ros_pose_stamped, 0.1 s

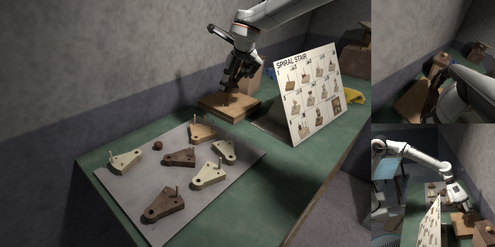R 668 -384 992, 28 -6 -96, -15 -99 2, 91, tips 22 11 177, 34 124 178, 9 122 178, -15 61 79, -31 59 72. Base. Camera 447 425 1349, 38 -73 -56, -89 -46 -1
pose: {position: {x: 0.6684, y: -0.3842, z: 0.9923}, orientation: {x: 0.987, y: -0.071, z: 0.144, w: 0.019}}
gripper: {position: 0.0911}
thumb: {thumb_x: 0.0222, thumb_y: 0.0108, thumb_z: 0.1767}
index: {index_x: 0.0343, index_y: 0.1242, index_z: 0.1779}
middle: {middle_x: 0.0087, middle_y: 0.1221, middle_z: 0.1777}
ring: {ring_x: -0.0147, ring_y: 0.0607, ring_z: 0.0794}
little: {little_x: -0.0313, little_y: 0.0594, little_z: 0.0721}
base: {forward: 0.0000, left: 0.0000, turn_left: 0.000}

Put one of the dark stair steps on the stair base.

pose: {position: {x: 0.6678, y: -0.3834, z: 0.9510}, orientation: {x: 0.987, y: -0.075, z: 0.143, w: 0.019}}
gripper: {position: 0.0757}
thumb: {thumb_x: 0.0232, thumb_y: 0.0298, thumb_z: 0.1757}
index: {index_x: 0.0303, index_y: 0.1122, index_z: 0.1779}
middle: {middle_x: 0.0111, middle_y: 0.1148, middle_z: 0.1768}
ring: {ring_x: -0.0150, ring_y: 0.0608, ring_z: 0.0793}
little: {little_x: -0.0306, little_y: 0.0592, little_z: 0.0725}
base: {forward: 0.0001, left: 0.0001, turn_left: 0.000}
